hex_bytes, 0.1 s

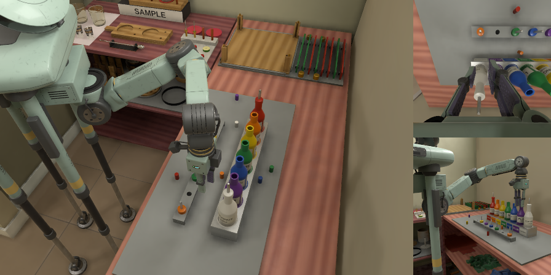R -33 756 517, 1 100 0, 31 0 95, 27. Base. Camera 981, -3 74 67, 100 4 0

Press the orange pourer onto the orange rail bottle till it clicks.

8B57F18FB800800800C71800800800
